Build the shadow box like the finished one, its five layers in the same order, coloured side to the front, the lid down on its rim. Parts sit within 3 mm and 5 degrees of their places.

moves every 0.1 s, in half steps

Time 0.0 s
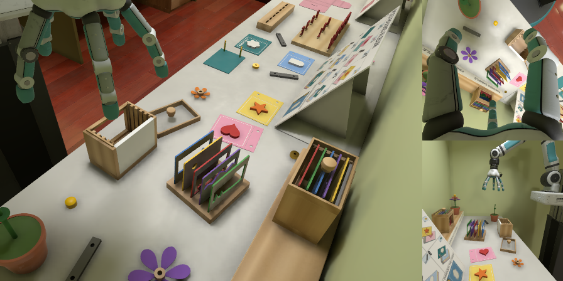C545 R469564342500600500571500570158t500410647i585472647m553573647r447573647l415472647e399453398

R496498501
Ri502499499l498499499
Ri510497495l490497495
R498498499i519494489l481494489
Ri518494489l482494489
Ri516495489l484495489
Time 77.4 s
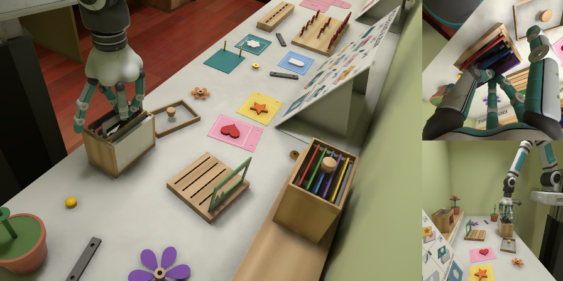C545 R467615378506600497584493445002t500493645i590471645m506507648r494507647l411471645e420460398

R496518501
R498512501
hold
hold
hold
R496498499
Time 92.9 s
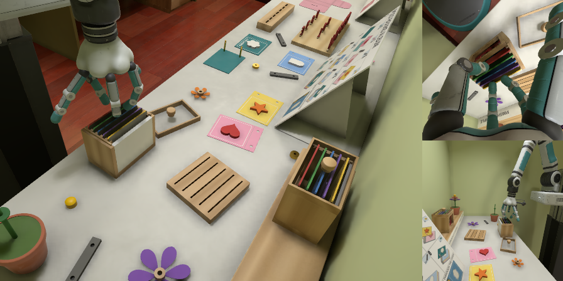C545 R463613384505600495583493444034t500475646i612463629m515521647r486520647l387464629e417458400

R549496556501524502500
R562508570503528503500
R567514576504530501500
R567518576504532501500
R562524570504530501500
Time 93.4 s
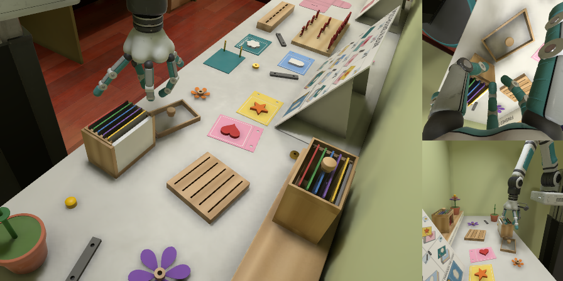C545 R481616404501600496564496423034t500475646i612463629m515521647r486520647l387464629e428464409

R553532559504526501500
R540538546504522501500
R525540529504520499500
R514536516504514499500
R504526507502508499500
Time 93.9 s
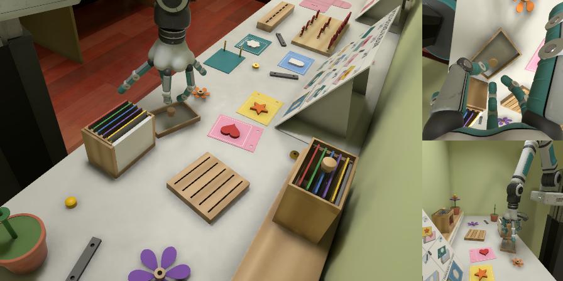C545 R489627413500600499549500413034t500475646i612463629m515521647r486520647l387464629e441473414

R499516504501506498500
R499508502
hold
hold
R496498499
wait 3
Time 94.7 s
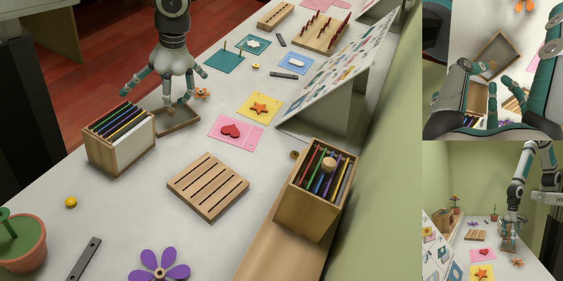C545 R489629414500600499548499412034t500475646i612463629m515521647r486520647l387464629e443475414

R496516501502502501500
R496534501
R498542499
R498542499500500500500
R496532501
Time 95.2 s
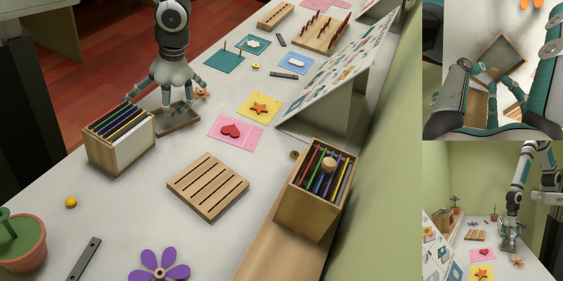C545 R489637414499600500547500412034t500475646i612463629m515521647r486520647l387464629e448481414

R496518501
R498506499
hold
hold
hold
R498498501t500503500m498497500r502497500
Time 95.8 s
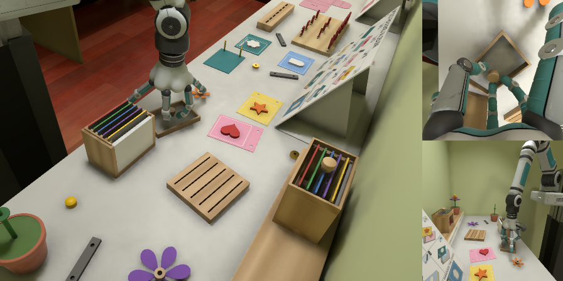C545 R489640414500600500547500412034t500475646i612463629m515521647r486520647l387464629e450483414

Rt500505500m497495500r503496500
Rm497495500r503495500
Rt500505500m496495500r503495500
Rt500505500m496495499r503495499
Rt500505500m496495499r504495499
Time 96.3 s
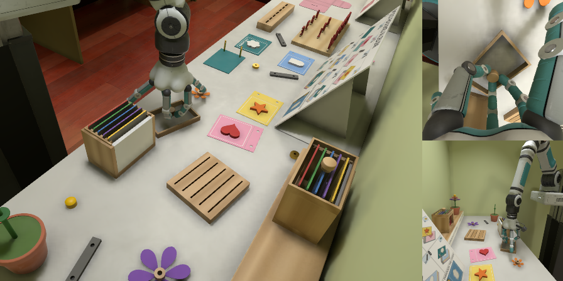C545 R489640414500600500547500412021t500481647i612463629m511515647r489514647l387464629e450483414

Rt500501500m499498499r501499499
Rt500504497i499500501m497496497r503496497l501500501
Rt500508494i495502505m495493495r505494495l505501504
Rt500511493i494502505m493491494r507492494l506502505
R498492499i494502505m494492495r506493495l506502505
R498482499t500510495i494502505r506493496l506502505
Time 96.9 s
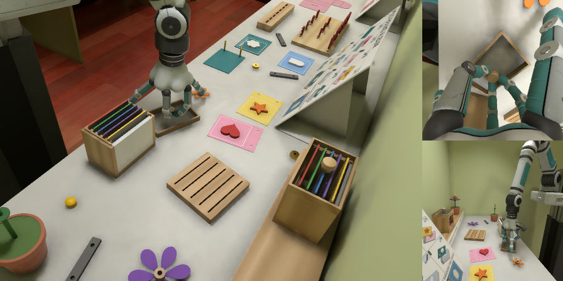C545 R489640414500600500547500412018t500482646i607465634m510514646r490513646l393465633e450483414

R496464499498498499500i494502505l506502505
R496446501498494499500i494502504l506502504
R498426501498490499500i494502504l506502504
R498408499496488501500i495502504l506502504
R491400494494486500500i493502504l507502504
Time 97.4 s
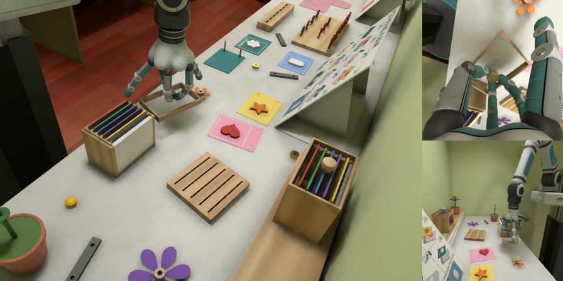C545 R489623414500600498553498415018t500482646i599468640m510514646r490513646l401468640e439472414

R484400483494486498500i495502503l507502504
R469414467496488499500i499500500l507502504
R454436447496488499500i498501501l506502503
R443464433496486499500
R437490425496486501500
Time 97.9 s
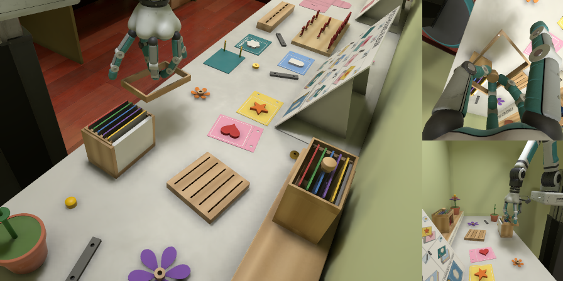C545 R480604402502600494563494423018t500482646i594470643m510514646r490513646l410471645e419458411

R438506428494488500500i497501501
R445512434494488498500
R451514444496490499500
R460514454496492499500i498501501
R471512468496494499500
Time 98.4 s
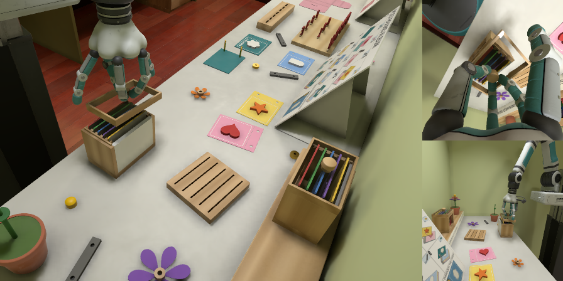C545 R466607385504599491571491430018t500482646i591471644m510514646r490513646l411471645e414456405

R479508478498496499500
R487506486
R491504494
hold
hold
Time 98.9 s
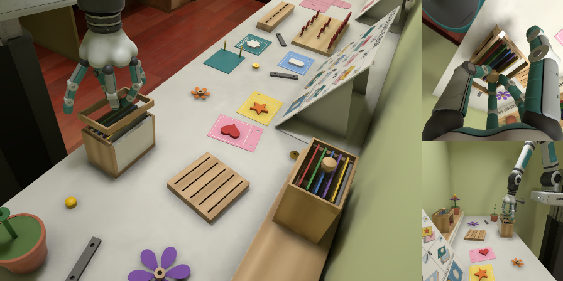C545 R463609382504599490572490431018t500482646i589471645m510514646r490513646l411471645e415457403

hold
R498500499
hold
hold
hold
R496500499498498499500
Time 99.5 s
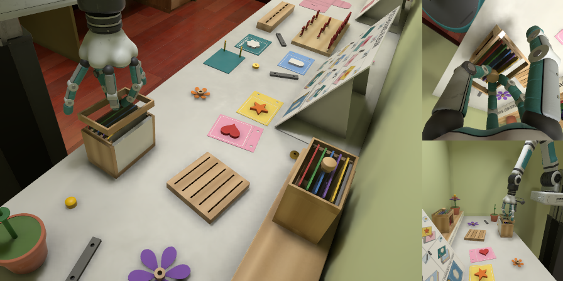C545 R463609382504599490572490432018t500482646i589471645m510514646r490513646l411471645e415457403

R496504499
R498508499498500499500
R498510499496500499500
R498510501
R498508501r505492495
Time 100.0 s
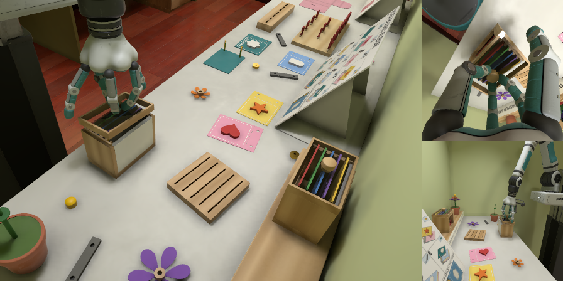C545 R463612382505599487573488432018t500482646i589471645m510514646r490513646l411471645e417458403

R498506499500498500500
R495504497
R493502494502500499500
R493502494508500494500
R495504495510500492500
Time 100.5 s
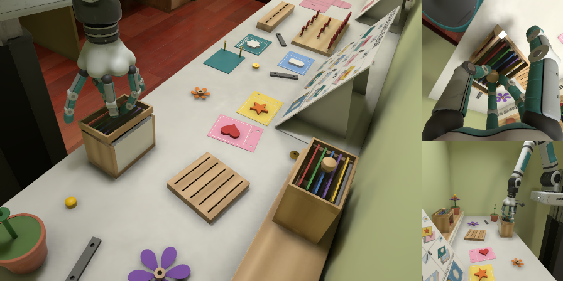C545 R463614381507599491573489433018t500482646i589471645m510514646r490513646l411471645e418459401

R502502494
R505500495503500503500
R507502496506500510500
R505504495509500515500
R501504498508500510500
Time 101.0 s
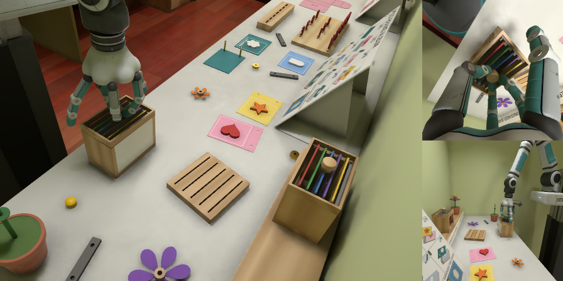C545 R464615380500600497573498432018t500482646i589471645m510514646r490513646l411471645e421461398

hold
R496500501
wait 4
Rt500507497m496495497r504495497
Rt500502499m499498499r501498499
Rt500499500m500501500r500501500
Rr500501500
Rt500499500m501501500r499501500
Rt500499500
Rt500497500m502503500r498503500
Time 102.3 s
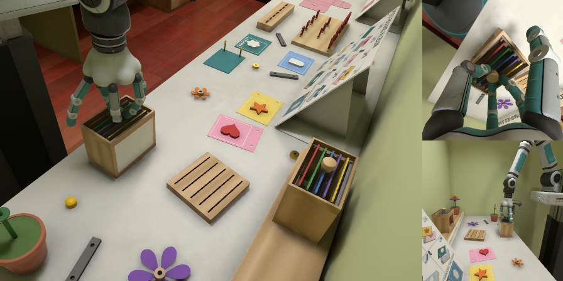C545 R464615380500600498573499432022t500480646i589471645m511515647r488515647l411471645e422461398

Rt500492500i509497495m505506500r495507500l491497495
Rt500491500i513495492m505508500r495508500l484495491
Rt500494500i516495490l484495491
Ri513496491r498504500l485495490
Ri510497492l491497492
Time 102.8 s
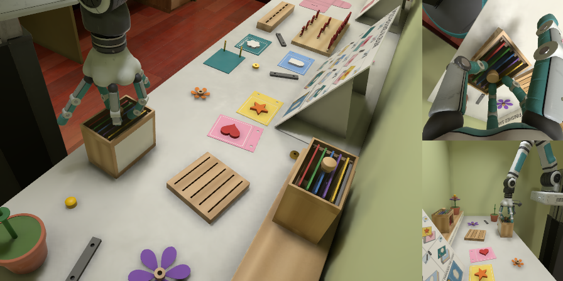C545 R464616380500600498573499432040t500472646i604466636m516523647r483522647l394465635e422461398

Ri508497494
Rl496499496
Rl498499498
R496496499i501499499
hold
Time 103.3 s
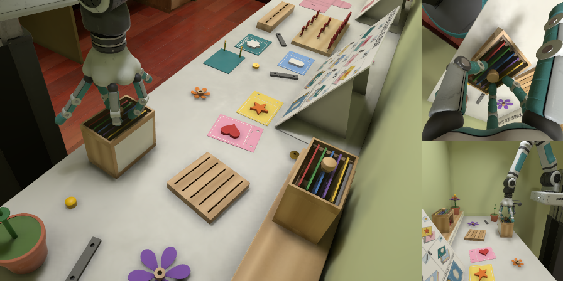C545 R464615380500600498573499432041t500472646i612463629m517524647r483523647l392465634e422461398

R498492499
R498484501
R498466501
R496452501
R496442499
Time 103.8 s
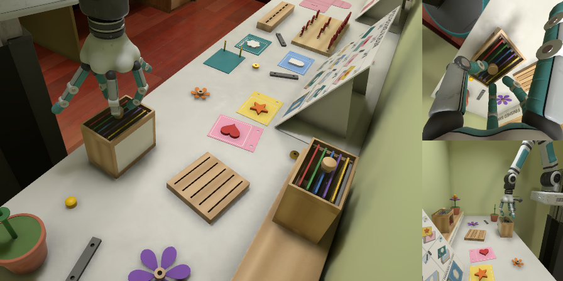C545 R464607380500600498573498432041t500472646i613463629m517524647r483523647l393465634e416458400

R498440499502500501500
R498446499
R498456499502500499500
R498470499
R498480499
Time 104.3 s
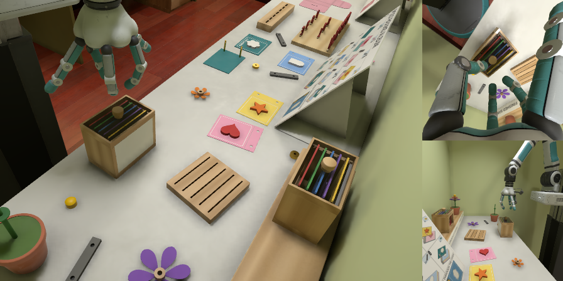C545 R464595380501600499573499432041t500472646i613463629m517524647r483523647l393465634e405453404

R498488499
R498494499
hold
hold
hold
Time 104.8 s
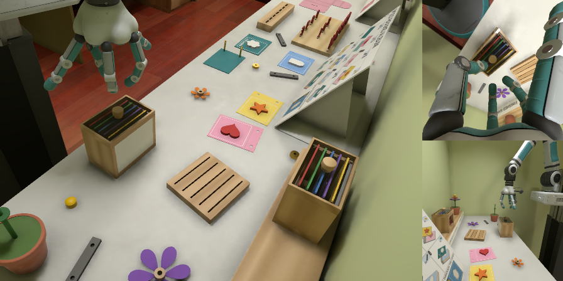C545 R464594380500600499573499432041t500472646i613463629m517524647r483523647l393465634e404453404

hold
hold
hold
hold
hold
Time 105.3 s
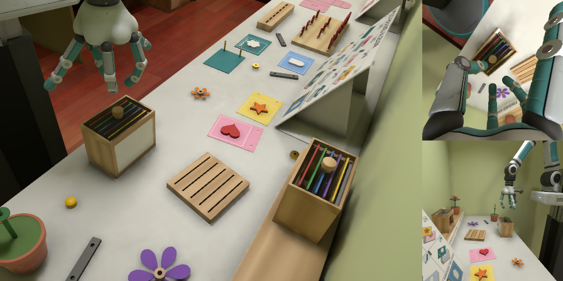C545 R464594380500600499573499432041t500472646i613463629m517524647r483523647l393465634e404453404

done
